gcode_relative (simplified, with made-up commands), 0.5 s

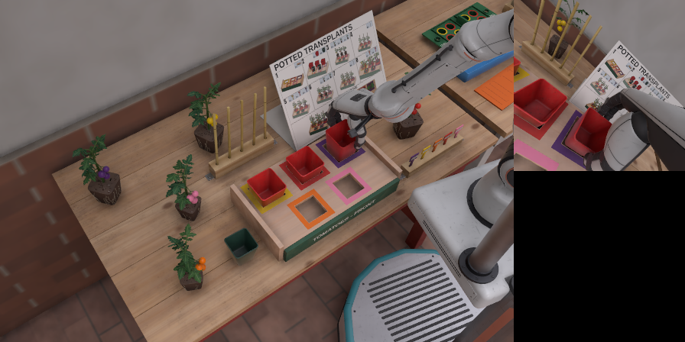R 473 209 906, 1 -10 -99, 98 21 -1, 75, tips 20 17 177, 34 113 178, 9 114 178, -14 61 79, -31 59 72. Base. Camera -357 827 2119, 54 -21 -82, -37 -93 0

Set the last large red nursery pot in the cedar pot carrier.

G91 G1 X-0.1 Y0.0 Z-29.3 A0.0 B0.0 C0.0 S60.9
M100 (thumb) 0.0 -7.9 0.2
M100 (index) 0.7 3.9 0.8
M100 (middle) 0.5 4.3 0.8
